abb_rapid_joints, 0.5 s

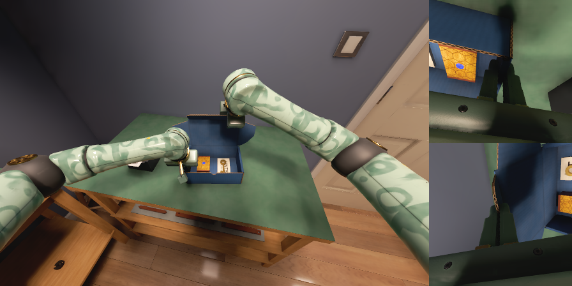R joints 82 19 -62 103 76 -123 18, 603 -72 269, 71 -1 -70, -70 2 -71, 2. L joints 79 29 -86 100 83 -96 100, 537 105 67, 34 -2 -94, 3 100 0, 9. Torso joints 300. Base. Camera 164 -2 541, 74 -2 -68, -2 -100 0
T_ROB_R: MoveAbsJ [81.7,19.4,-62.3,103.1,75.8,-123.0,17.9], vmax, fine, tool0;
T_ROB_R: g_MoveTo 1.9;
T_ROB_L: MoveAbsJ [79.4,29.4,-86.1,100.1,83.2,-96.2,99.8], vmax, fine, tool0;
T_ROB_L: g_MoveTo 8.8;
Set_torso [299.6];
Set_base [0.0,0.0,0.0];

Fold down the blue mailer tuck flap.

T_ROB_R: MoveAbsJ [71.1,25.6,-77.6,116.5,27.9,-109.4,24.8], vmax, fine, tool0;
T_ROB_R: g_MoveTo 25.9;
T_ROB_L: MoveAbsJ [79.3,29.6,-86.1,100.3,82.9,-96.1,99.6], vmax, fine, tool0;
T_ROB_L: g_MoveTo 0.5;
Set_base [-0.1,0.0,0.0];
